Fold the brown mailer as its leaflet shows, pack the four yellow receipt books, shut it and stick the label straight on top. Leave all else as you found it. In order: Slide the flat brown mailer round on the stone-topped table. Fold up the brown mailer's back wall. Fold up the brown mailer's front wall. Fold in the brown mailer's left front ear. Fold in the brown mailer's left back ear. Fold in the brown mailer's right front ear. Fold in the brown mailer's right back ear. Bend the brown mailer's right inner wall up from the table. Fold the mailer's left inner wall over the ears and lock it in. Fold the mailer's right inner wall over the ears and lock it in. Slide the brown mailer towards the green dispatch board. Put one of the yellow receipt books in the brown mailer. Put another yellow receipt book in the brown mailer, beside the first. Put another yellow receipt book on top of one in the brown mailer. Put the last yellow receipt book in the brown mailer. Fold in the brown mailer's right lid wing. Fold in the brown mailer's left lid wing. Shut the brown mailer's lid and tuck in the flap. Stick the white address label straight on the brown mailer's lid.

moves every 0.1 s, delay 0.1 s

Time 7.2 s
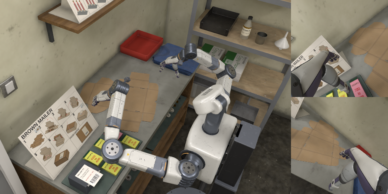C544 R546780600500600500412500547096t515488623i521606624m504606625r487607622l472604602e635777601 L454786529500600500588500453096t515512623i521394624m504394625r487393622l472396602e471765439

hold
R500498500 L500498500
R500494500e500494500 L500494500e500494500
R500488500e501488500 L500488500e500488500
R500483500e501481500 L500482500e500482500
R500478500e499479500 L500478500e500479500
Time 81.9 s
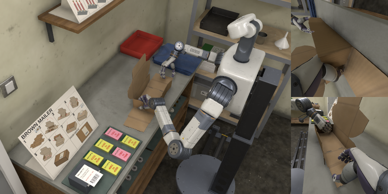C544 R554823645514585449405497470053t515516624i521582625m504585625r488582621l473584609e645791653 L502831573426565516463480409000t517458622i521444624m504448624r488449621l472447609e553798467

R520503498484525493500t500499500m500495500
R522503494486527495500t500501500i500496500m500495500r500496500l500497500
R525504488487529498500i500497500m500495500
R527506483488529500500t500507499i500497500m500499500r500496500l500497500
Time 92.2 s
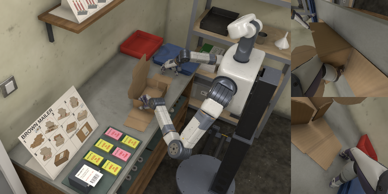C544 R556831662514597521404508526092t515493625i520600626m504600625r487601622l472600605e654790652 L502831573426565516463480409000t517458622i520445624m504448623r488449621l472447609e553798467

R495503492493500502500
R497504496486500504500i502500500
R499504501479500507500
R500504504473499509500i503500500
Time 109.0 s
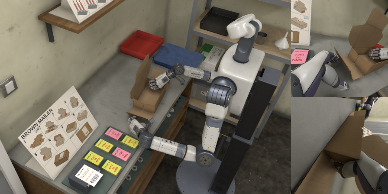C544 R524830625436565541452508413000t515542622i522555625m504555624r488555621l473555609e644808625 L505826537530563572586514452089t515505625i520403626m504400626r487401621l472400605e589809468

L500490514500514520500t501484502i501506501m500505500r500504500l500504502
L497484514505518520500t501478501i501510501m500506500r500503500
L496484514508520520500t500487500i501506501r500503500
L496487514508521520500t500489499i501507500m500504500r500502500l500502501
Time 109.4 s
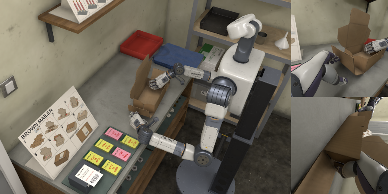C544 R524830625436565541452508413000t515542622i522555625m504555624r488555621l473555609e644808625 L505822541527568569571535438063t516486627i520410627m505406626r487404621l472404607e586809469

L496490515508522521500t500497499i501504499m500503500r500503500l500502501
L496491515508521522500t500493498i501506499m500505500
L496492515508520522500t499514499i501496499r500505500l500504501
L496493516507520523500t499518499i501490498m499499500r500501500l500501500
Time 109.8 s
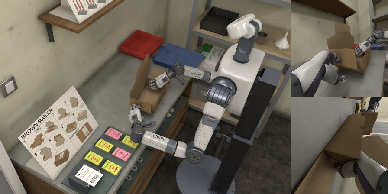C544 R524830625436565541452508413000t515542622i522555625m504555624r488555621l473555609e644808625 L504817547527567569533561428052t515481625i520417626m505411626r487408621l472407608e573808474

L495494517507518524500i501489498
L495494517507517525500i501492498
L496495519508516525500i501495499
L498496522510515526500
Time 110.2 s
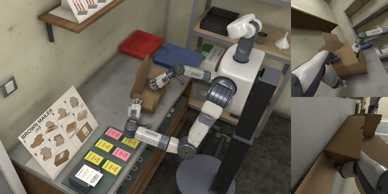C544 R524830625436565541452508413000t515542622i522555625m504555624r488555621l473555609e644808625 L502814554521567571494573432074t515497624i521407624m504409626r487408621l472407608e563807480

L499497525512513524500i500499500m500501500
L501498528513511522500i500500501
L503500529514509519500
Ri499489496m500496499 L505501529515508517500i500501501
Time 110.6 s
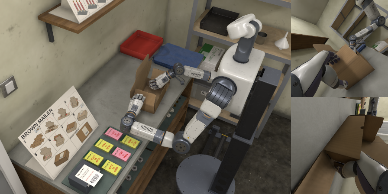C544 R524830625436565541452508413000t515542622i522555625m504555624r488555621l473555609e644808625 L503813564514559580462578450074t515497624i521407625m504409626r487408621l472407607e559806488

L504502523512505512500
L501501513506502506500i500501500
Li500501500
Li500501500
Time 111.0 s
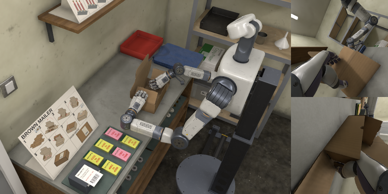C544 R524830625436565541452508413000t515542623i522555625m504555625r488555621l473555609e644808625 L504812570512550586451578461074t515497624i521408625m504409626r487408621l472407607e558806493

Li500501500
hold
Li500502500
R499507501502500502500
R499506501502500504500
R498506501502499505500
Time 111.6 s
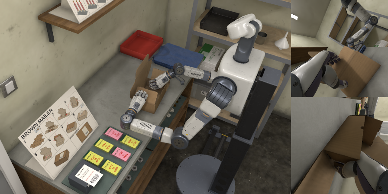C544 R524830625436564542452509413000t515542623i522555625m504555625r488555621l473555609e644808625 L504812570512551585451578461073t515497624i521409625m504409626r487408621l472407607e558806493

R498505502502499505500
Li500502500
R499506502502500503500t499516492m500496497
hold
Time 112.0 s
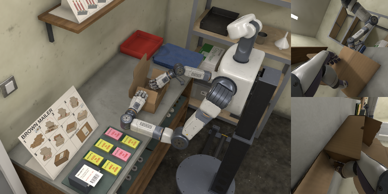C544 R523830625434562542452508413000t515542622i522555625m504555625r488555621l473555609e644808625 L504812570512551585451578461073t515497624i521409625m504409626r487408621l472407607e558806493

hold
Li500502501
L500502506494498503500t500499500r500501500l500501501
R499507501 L501503515485494508500
